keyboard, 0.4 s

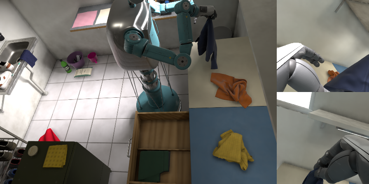R 228 842 1075, 31 86 40, 94 -20 -28, 0, tips 13 39 124, 22 48 125, 3 48 125. L 218 1063 1317, -21 19 -96, -98 -2 21, 86, tips 15 3 125, 21 -98 126, 4 -98 125. Base. Camera 2121, -19 79 58, 97 24 0

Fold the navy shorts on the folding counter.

R> d7 f4 w2 k11 e3 L> d3 f9 s8 k1 e1 x5 thumb 0 2 -1 middle 0 1 0
